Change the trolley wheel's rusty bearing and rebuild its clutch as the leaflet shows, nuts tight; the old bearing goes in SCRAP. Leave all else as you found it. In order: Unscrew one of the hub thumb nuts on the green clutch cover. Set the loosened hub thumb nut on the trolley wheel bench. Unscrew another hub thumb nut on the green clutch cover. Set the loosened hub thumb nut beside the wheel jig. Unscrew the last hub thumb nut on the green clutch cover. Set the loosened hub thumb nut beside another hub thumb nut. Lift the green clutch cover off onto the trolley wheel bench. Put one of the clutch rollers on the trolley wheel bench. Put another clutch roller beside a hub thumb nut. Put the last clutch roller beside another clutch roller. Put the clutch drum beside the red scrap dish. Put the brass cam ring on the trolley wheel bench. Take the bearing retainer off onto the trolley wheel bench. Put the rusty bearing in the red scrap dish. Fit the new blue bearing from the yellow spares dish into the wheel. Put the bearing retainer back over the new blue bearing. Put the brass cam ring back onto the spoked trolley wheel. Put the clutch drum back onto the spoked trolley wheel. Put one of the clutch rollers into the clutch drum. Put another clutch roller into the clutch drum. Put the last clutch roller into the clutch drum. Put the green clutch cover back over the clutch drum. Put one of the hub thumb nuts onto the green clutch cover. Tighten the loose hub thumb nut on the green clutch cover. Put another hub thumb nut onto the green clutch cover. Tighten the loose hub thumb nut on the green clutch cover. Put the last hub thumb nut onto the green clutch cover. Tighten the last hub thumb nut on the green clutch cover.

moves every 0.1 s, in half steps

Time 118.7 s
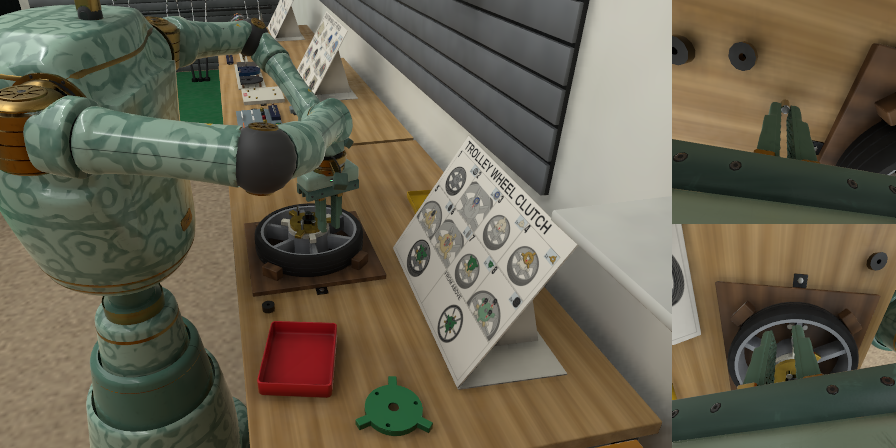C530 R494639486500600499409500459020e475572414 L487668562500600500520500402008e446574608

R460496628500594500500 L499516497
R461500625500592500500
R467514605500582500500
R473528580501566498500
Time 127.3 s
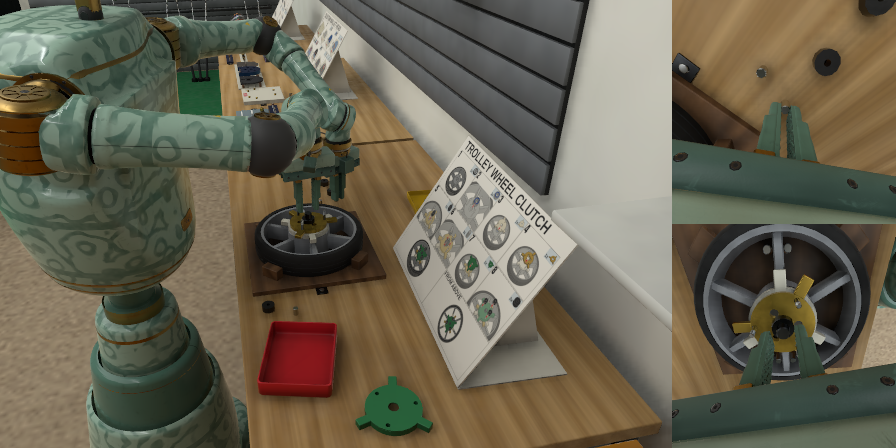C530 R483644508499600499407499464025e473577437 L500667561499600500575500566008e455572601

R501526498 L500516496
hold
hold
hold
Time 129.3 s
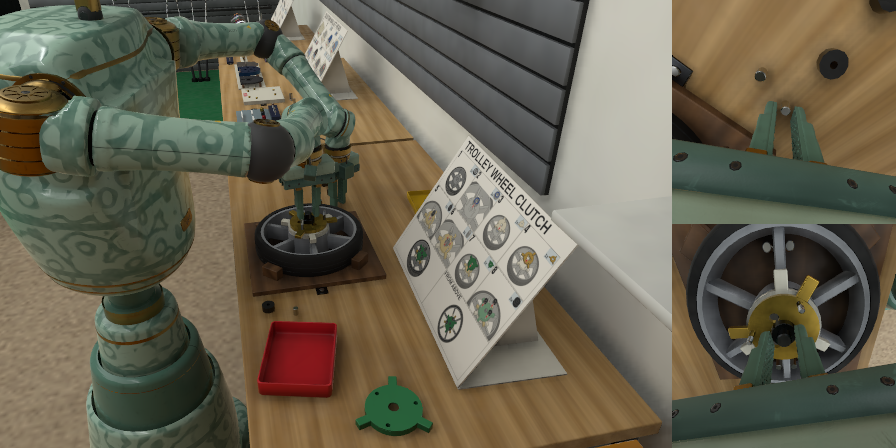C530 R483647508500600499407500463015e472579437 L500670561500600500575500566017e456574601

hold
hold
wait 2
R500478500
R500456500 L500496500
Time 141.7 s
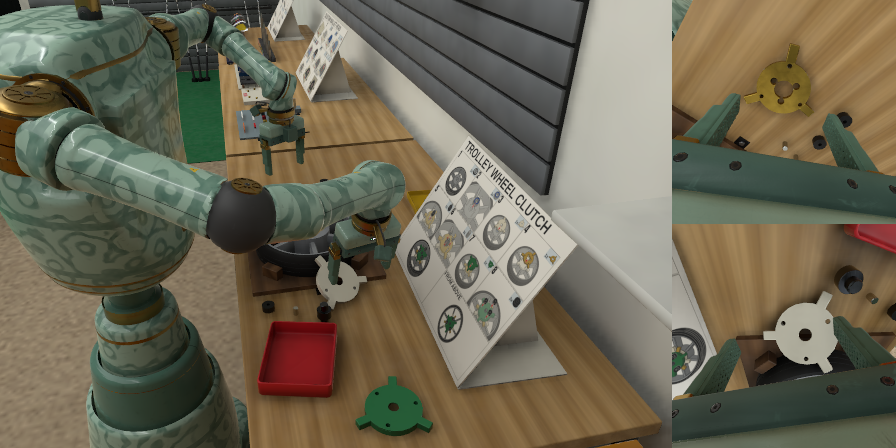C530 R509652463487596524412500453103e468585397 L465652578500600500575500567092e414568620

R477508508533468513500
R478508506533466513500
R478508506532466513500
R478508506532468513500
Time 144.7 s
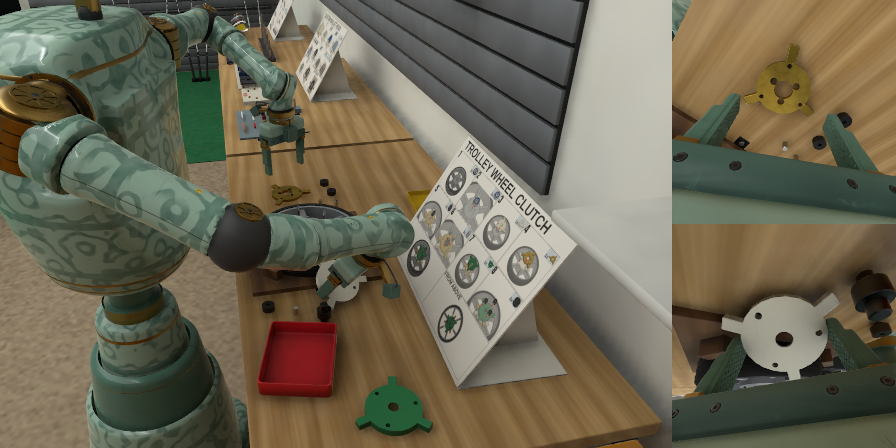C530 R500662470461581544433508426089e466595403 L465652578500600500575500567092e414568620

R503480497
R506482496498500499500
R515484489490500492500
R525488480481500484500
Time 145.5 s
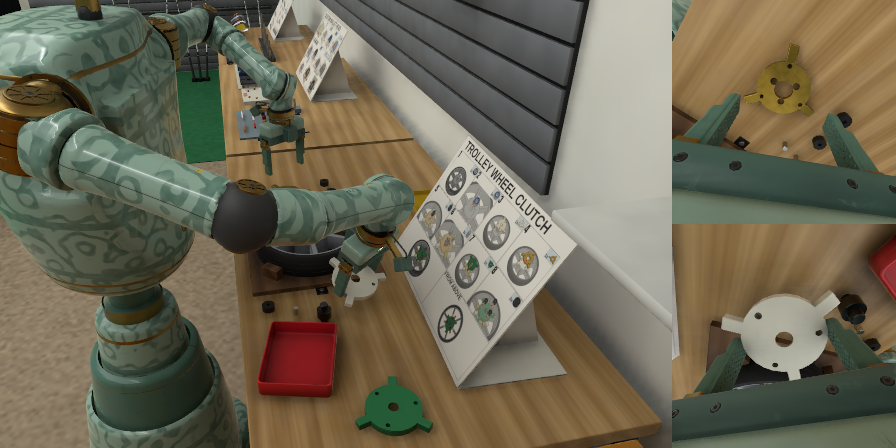C530 R509656462480595523434504425089e469586400 L465652578500600500575500567092e414568620

R531488476475500477500
R530488478474502479500
R531488476474502479500
R529486477476500480500
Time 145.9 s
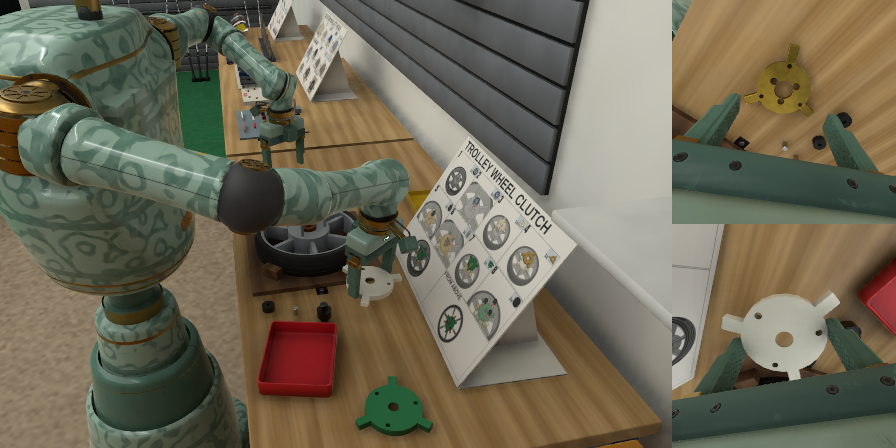C530 R516654457496600504433500425089e471580402 L465652578500600500575500567092e414568620

R517490485486500486500
hold
hold
hold
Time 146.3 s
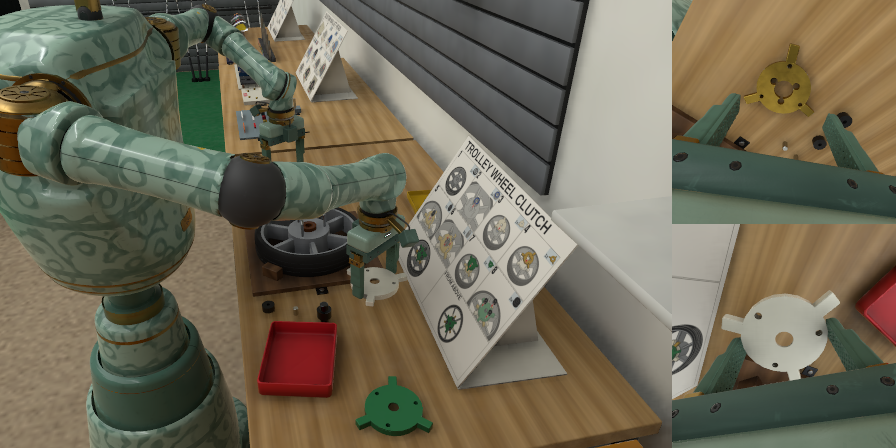C530 R517653456500600500433500426089e472578402 L465652578500600500575500567092e414568620

R500526500
R498550499
R497562501
R500556500
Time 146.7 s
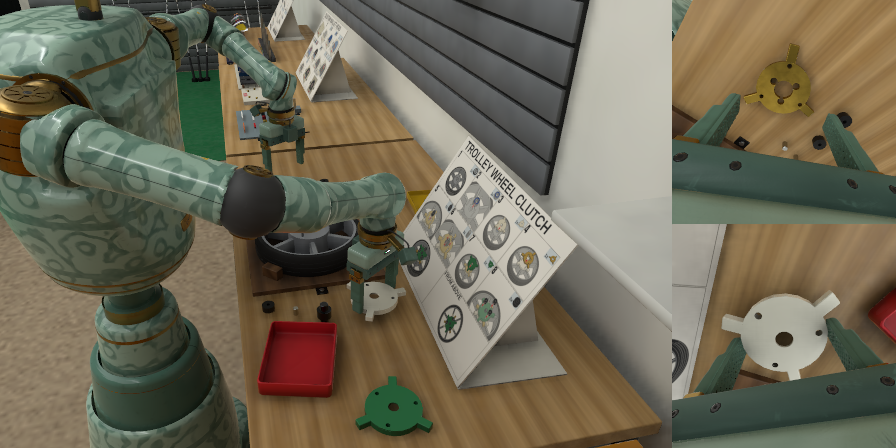C530 R517664456500600500433500426089e471583405 L465652578500600500575500567092e414568620

R498544499
R498530499
R498516499
hold
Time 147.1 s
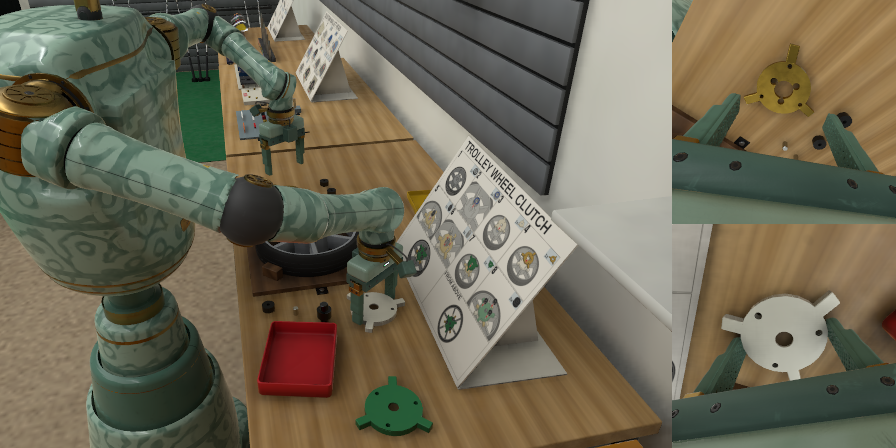C530 R517669456501600500433501426089e470587407 L465652578500600500575500567092e414568620

hold
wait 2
R498504499499500502512 L500498500
hold
hold
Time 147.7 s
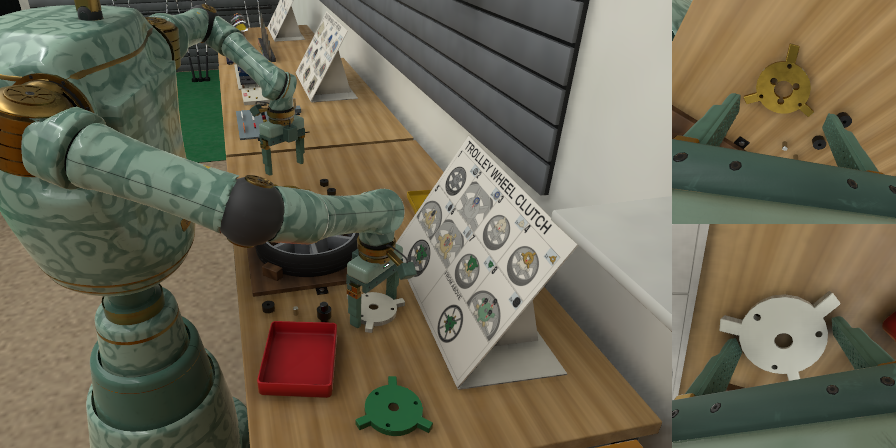C530 R517669456500600500433500426101e470588407 L465652578500600500575500567092e414568620

hold
hold
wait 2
R500484500
R499464502
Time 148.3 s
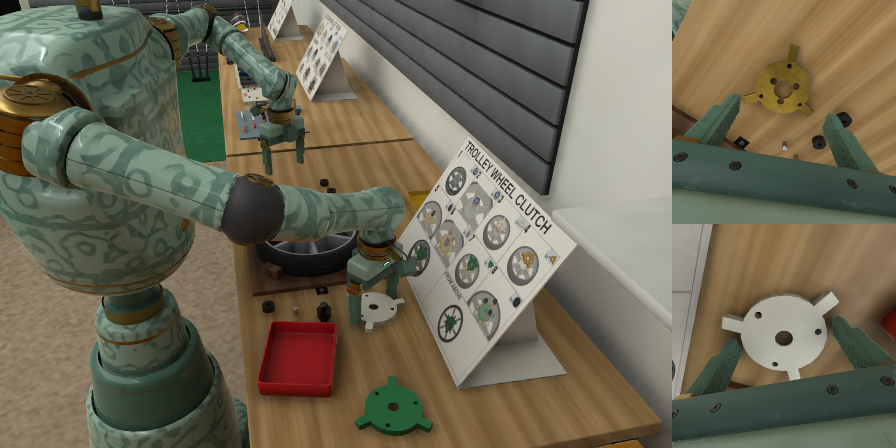C530 R517667456500600500433500425101e470587407 L465652578500600500575500567092e414568620

R495432507500502500500
R489410517500504500500
R473406545500506500500
R454418572500506500460
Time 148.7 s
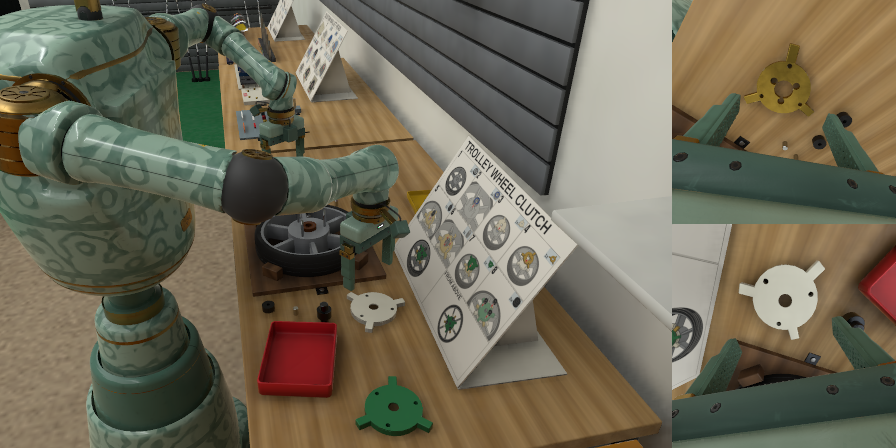C530 R513649462500600500431500428101e472577404 L465652578500600500575500567092e414568620

R440434592500506500460
R434450601499506502460
R433466605499506502482
R429476608502504501500
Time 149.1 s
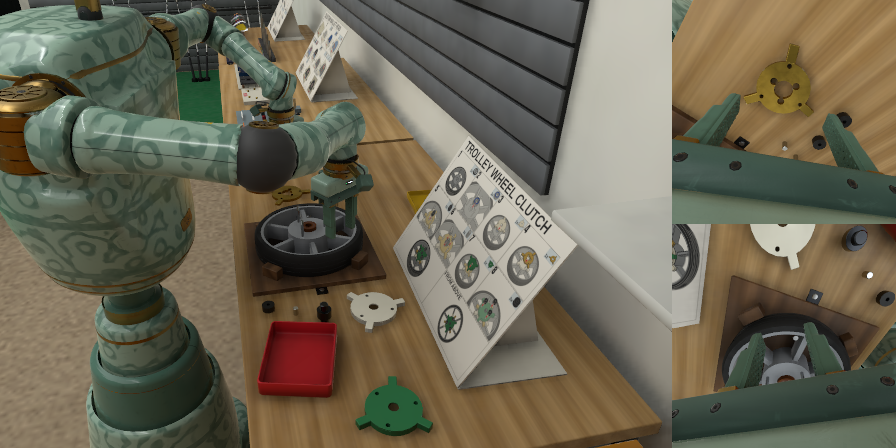C530 R501640481500600499428500431044e475572415 L465652578500600500575500567092e414568620

R429486609502504501500
R430496606500506500500
R439514590500506500500
R453530570
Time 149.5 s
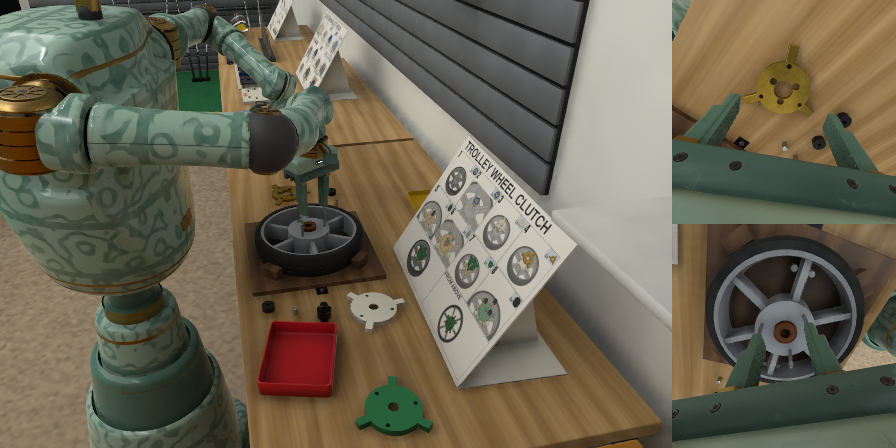C530 R485641505500600499425500434044e474574432 L465652578500600500575500567092e414568620

R474548537
R492558510
R498554499
R499540497
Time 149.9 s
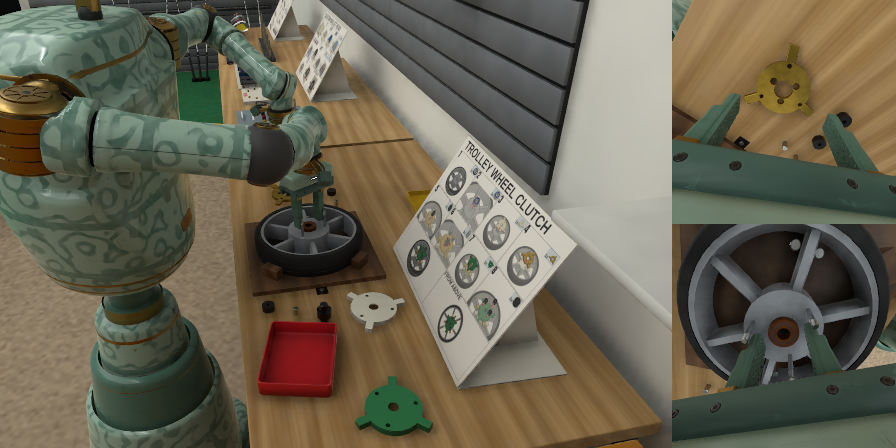C530 R483652508500600500425500434044e472581438 L465652578500600500575500567092e414568620

R498520499
R500506500
hold
hold
R501500498500500500460
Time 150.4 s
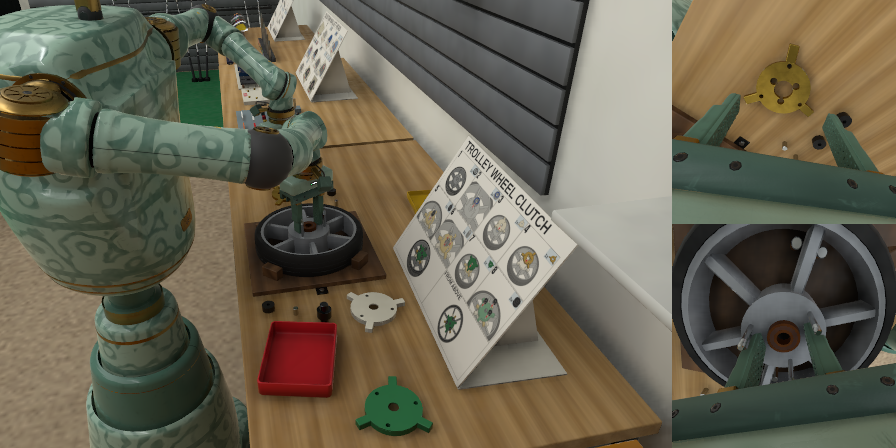C530 R483654508500600500425500434044e471583438 L465652578500600500575500567092e414568620

R501500498500502500460
R498498499500502500465
R498498499500500500500
hold
hold
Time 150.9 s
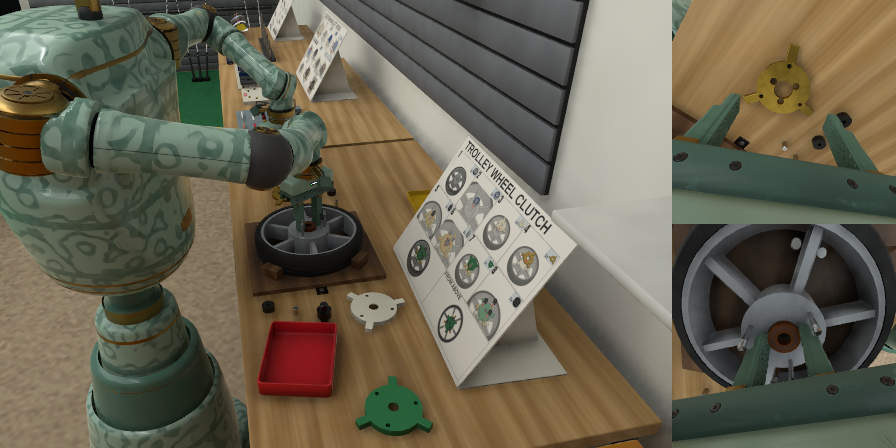C530 R483654508500600500425500434034e471583438 L465652578500600500575500567092e414568620

R500478500 L498482499
R500454500 L498464499
R500440500 L498452499
R498440493 L498450499
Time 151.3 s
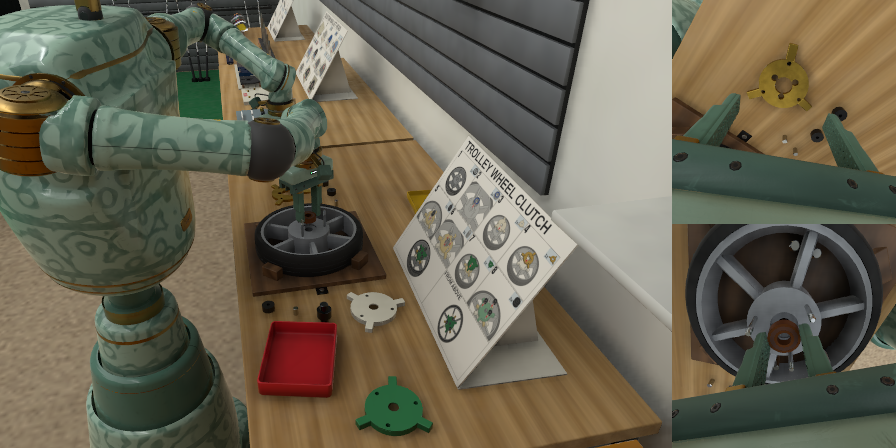C530 R484646508501600500425500434034e473578437 L465646578500600500575500567092e411567620

R500448463 L500460500
R500460429 L500474500
R498480396 L501486498
R497496376
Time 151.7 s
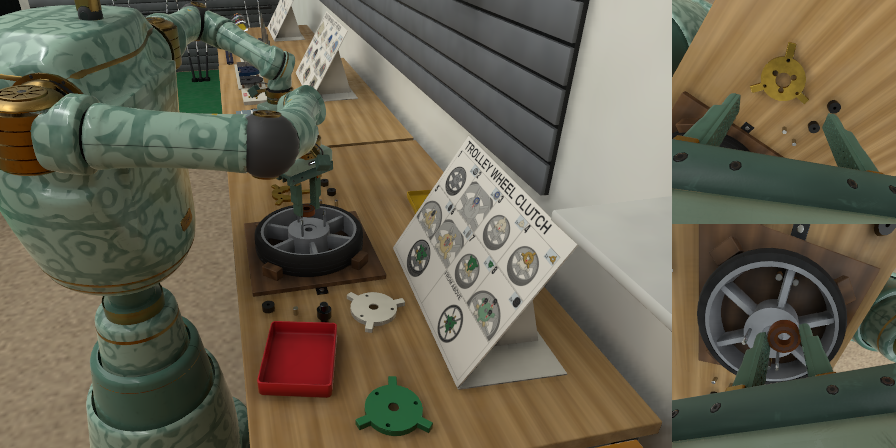C530 R483638494501600500425501434034e475572423 L465640578500600500574500567092e409566620

R495510371
R495518371 L498500499
R496522369
R496524369
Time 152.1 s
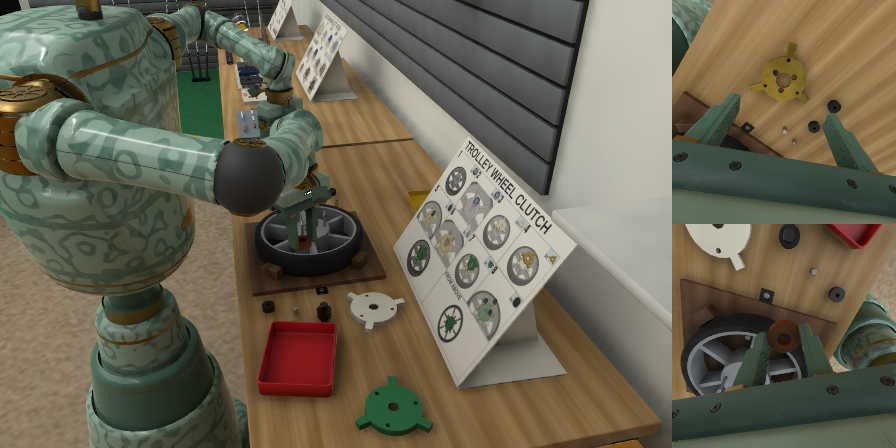C530 R483641467501600500425501434034e471572396 L465640578500600500575500567092e409566620

R496524369
R496524369
R496524369
R496526374
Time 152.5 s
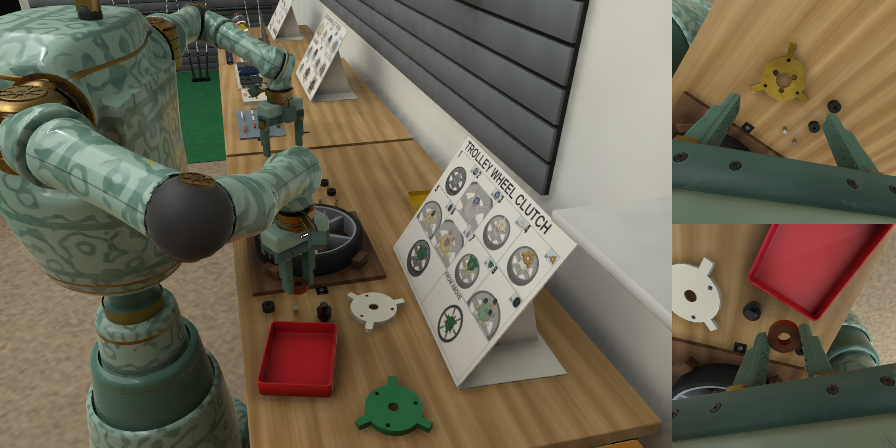C530 R482646439500600500425501434034e458572373 L465640578500600500575500567092e409566620

R496534391
R497542415
R498544450
R497538480
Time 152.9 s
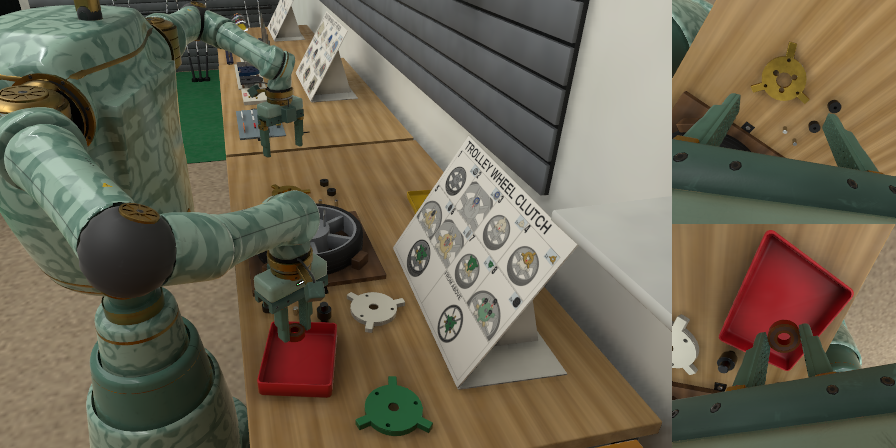C530 R481654421500600501425500434034e447574362 L465640578500600500574500567092e409566620

R500522496
hold
hold
hold
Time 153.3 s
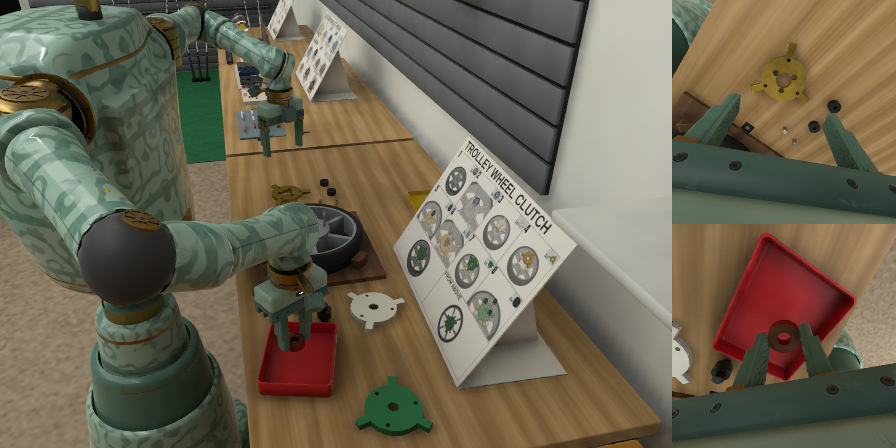C530 R482657420500600500425500434034e447576362 L465640578500600500575500567092e409566620

R500516500
R498532499
R498538499
R500536500
